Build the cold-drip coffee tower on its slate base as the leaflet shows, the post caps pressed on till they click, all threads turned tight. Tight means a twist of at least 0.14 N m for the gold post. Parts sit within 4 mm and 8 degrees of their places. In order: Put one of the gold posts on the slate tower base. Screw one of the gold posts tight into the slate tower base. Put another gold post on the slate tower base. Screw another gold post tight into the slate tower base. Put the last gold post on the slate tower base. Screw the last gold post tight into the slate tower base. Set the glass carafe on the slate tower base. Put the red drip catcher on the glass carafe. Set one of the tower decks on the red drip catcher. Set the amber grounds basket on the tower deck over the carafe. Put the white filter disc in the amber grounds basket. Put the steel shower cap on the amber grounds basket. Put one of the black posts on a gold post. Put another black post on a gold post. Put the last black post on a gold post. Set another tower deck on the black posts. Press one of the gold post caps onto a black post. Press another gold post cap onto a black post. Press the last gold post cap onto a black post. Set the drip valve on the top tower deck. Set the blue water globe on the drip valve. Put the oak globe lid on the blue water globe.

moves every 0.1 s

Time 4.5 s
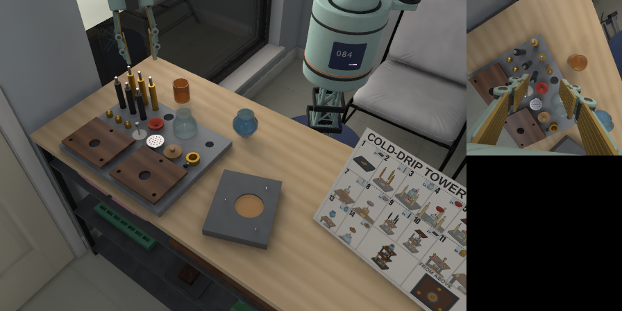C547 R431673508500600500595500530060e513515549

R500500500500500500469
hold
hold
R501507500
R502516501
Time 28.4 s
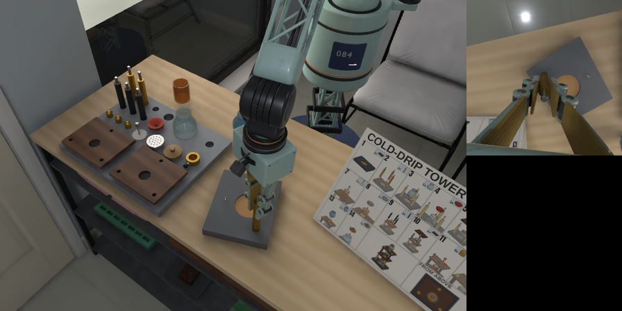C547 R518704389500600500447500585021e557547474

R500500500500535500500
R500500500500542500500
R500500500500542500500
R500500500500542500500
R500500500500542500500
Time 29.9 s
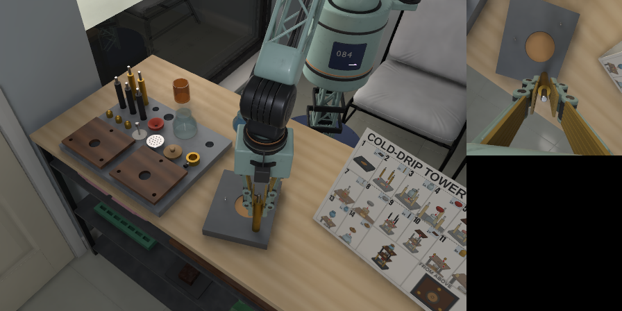C547 R518704389500600500599500483021e557547474

R500500500500543500500
R500500500500542500500
R500500500500542500500
R500500500500542500500
R500500500500542500500
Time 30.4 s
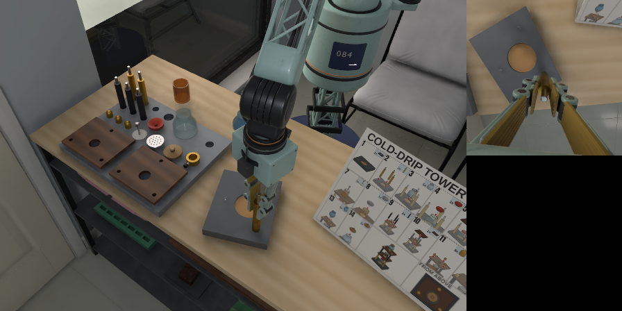C547 R518705389500600500559500419021e557547473

R500500500500543500500
R500500500500543500500
R500500500500542500500
R500500500500542500500
R500500500500542500500
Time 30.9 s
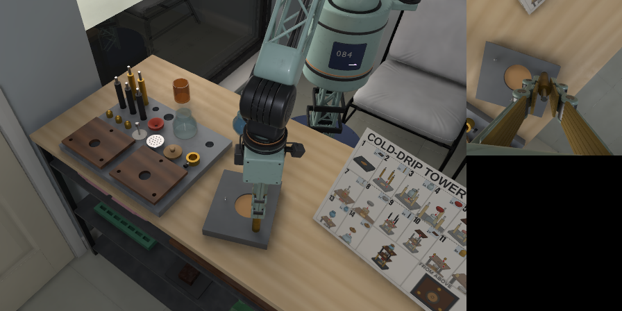C547 R518705389500600500485500401021e557548473

R500500500500542500500
R500500500500543500500
R500500500500543500500
R500500500500542500500
R500500500500542500500
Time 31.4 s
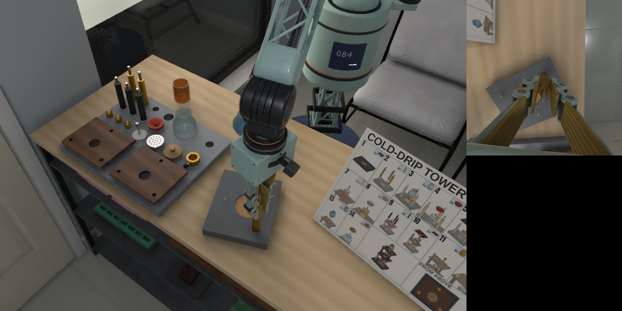C547 R518705389500600500421500439021e557548473

R500500500500542500500
R500500500500543500500
R500500500500535500510
R500500500500518500508
hold
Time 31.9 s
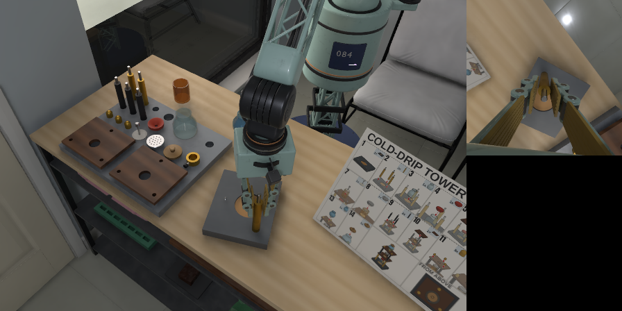C547 R518705389500600500400500490031e557548473

R500500500500500500500
hold
hold
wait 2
R500500500500483500500
R500500500500465500500
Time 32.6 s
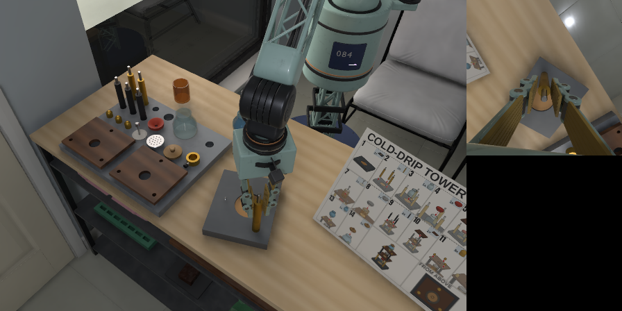C547 R518705389500600500403500475029e557548473

R500500500500457500500
R500500500500457500500
R500500500500458500500
R500500500500458500500
R500500500500458500500
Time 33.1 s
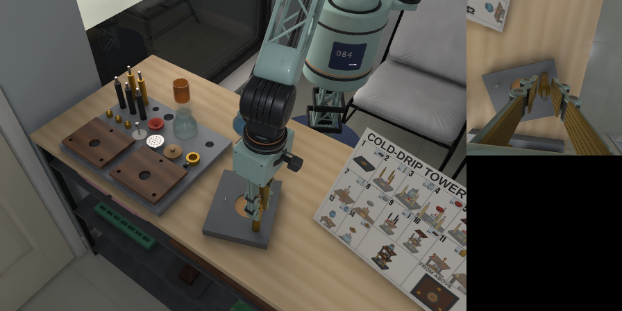C547 R518705389500600500449500414029e557548473

R500500500500457500500
R500500500500458500500
R500500500500458500500
R500500500500458500500
R500500500500457500500
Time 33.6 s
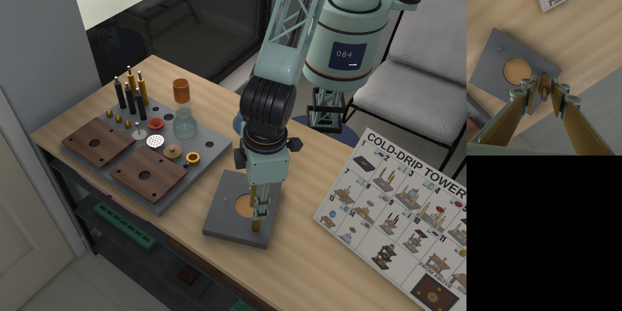C547 R518705389500600500524500403029e557547473

R500500500500457500500
R500500500500458500500
R500500500500458500500
R500500500500458500500
R500500500500458500500
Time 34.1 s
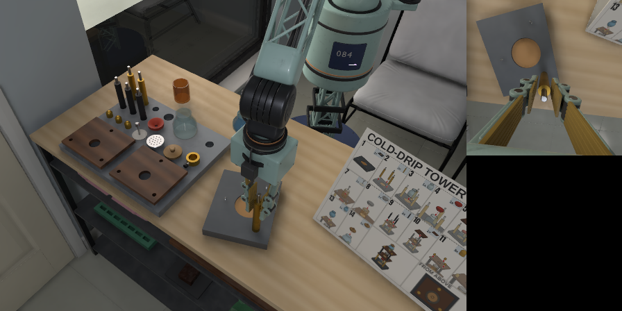C547 R518705389500600500585500447029e557547474

R500500500500458500500
R500500500500458500500
R500500500500458500500
R500500500500457500500
R500500500500457500500
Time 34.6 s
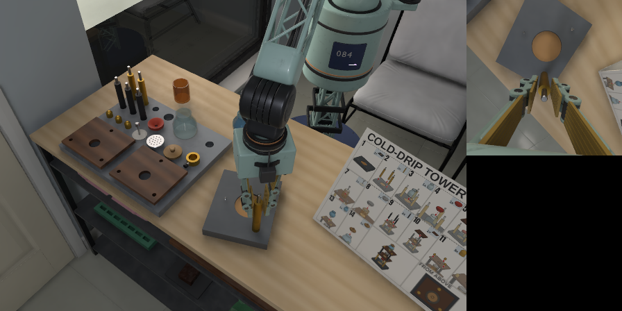C547 R518705389500600500598500522029e557548474

R500500500500458501500
R500500500500458501500
R500500500500458500500
R500500500500458500500
R500500500500458500500
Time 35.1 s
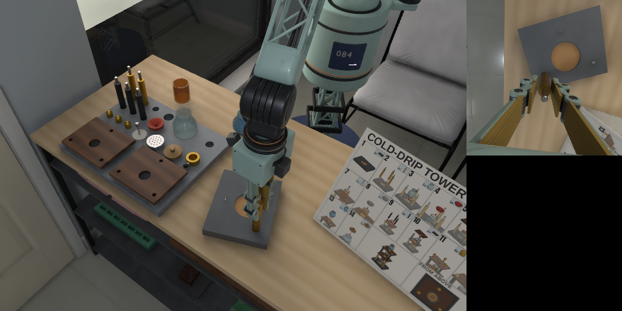C547 R518705389500600500555500584029e557547474

R500500500500458500500
R500500500500458500500
R500500500500458500500
R500500500500458500500
R500500500500457500500
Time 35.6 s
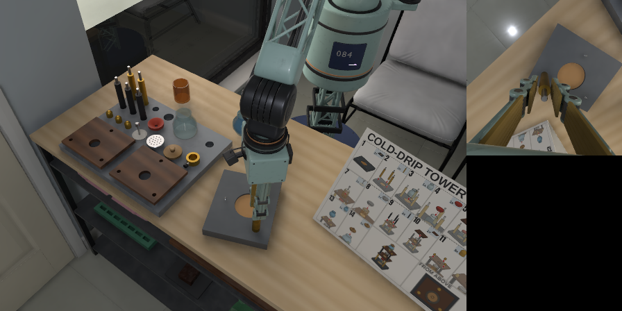C547 R518705389500600500481500598029e557547474

R500500500500457500500
R500500500500463500500
R500500500500478500500
hold
hold
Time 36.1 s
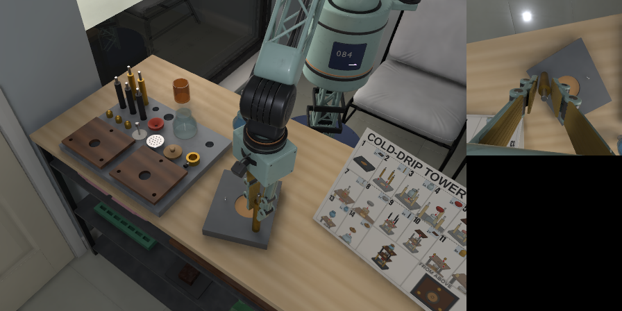C547 R519704389500600500441500581029e557547474

R500500500500501500471
hold
hold
hold
hold
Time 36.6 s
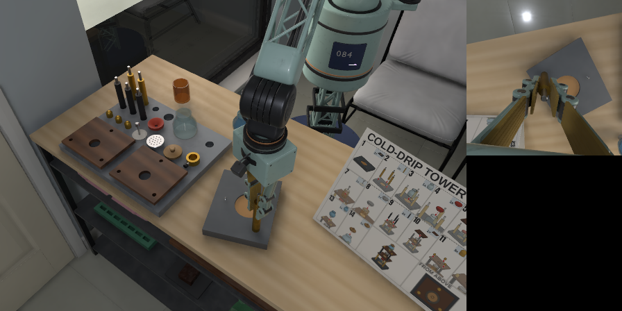C547 R518705389500600500442500581021e557547474

hold
R500500500500505500500
R500500500500521500500
R500500500500535500500
R500500500500542500500
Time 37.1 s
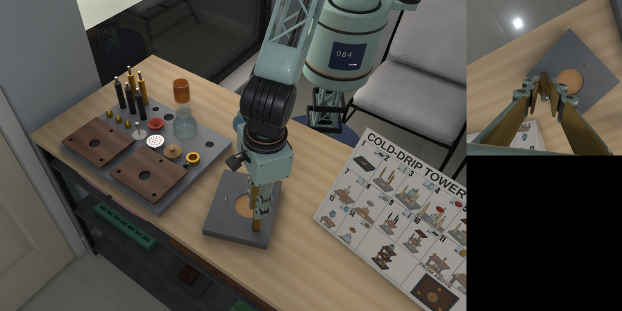C547 R518705389500600500473500596021e557547474

R500500500500542500500
R500500500500542500500
R500500500500542500500
R500500500500542500500
R500500500500543500500
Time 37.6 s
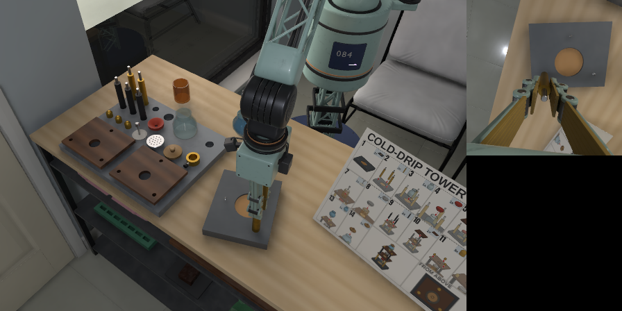C547 R518705389500600500548500588021e557547473

R500500500500543500500
R500500500500542500500
R500500500500542500500
R500500500500542500500
R500500500500543500500
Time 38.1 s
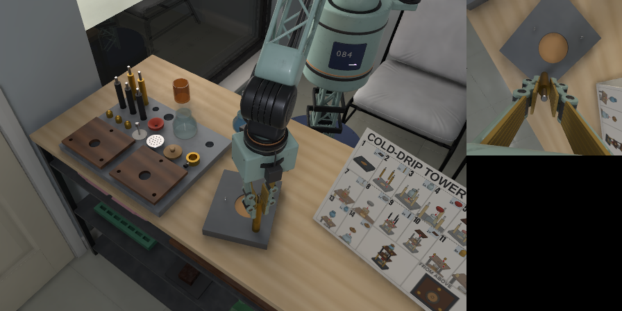C547 R518705389500600500596500530021e557548473

R500500500499542500500
R500500500499542500500
R500500500500542500500
R500500500500543500500
R500500500500543500500
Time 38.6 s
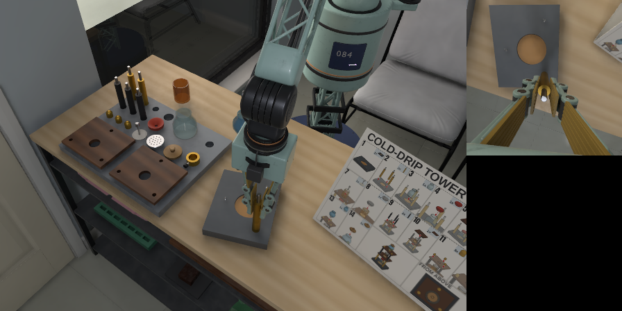C547 R518705389499600500589500454021e557547473

R500500500500543500500
R500500500500542500500
R500500500499542500500
R500500500500542500500
R500500500500542500500
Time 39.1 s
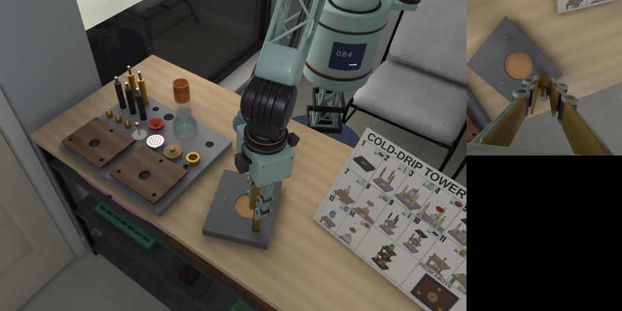C547 R518705389499600500531501405021e557548473

R500500500500542500500
R500500500499543500500
R500500500499543500500
R500500500499542500500
R500500500500542500500
